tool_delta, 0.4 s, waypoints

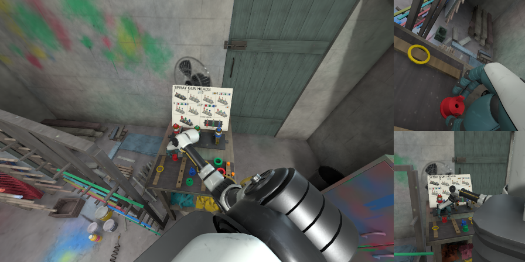R -135 700 472, 1 100 0, -95 1 30, 34, tips 15 22 124, 24 71 125, 6 71 125, -10 40 66, -21 39 60. Base. Head -40 45. Camera 1538, 0 71 70, 100 0 0

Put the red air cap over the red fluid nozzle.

R500500506500500500501t500500500i500500500m500500500l500500500 B500500500
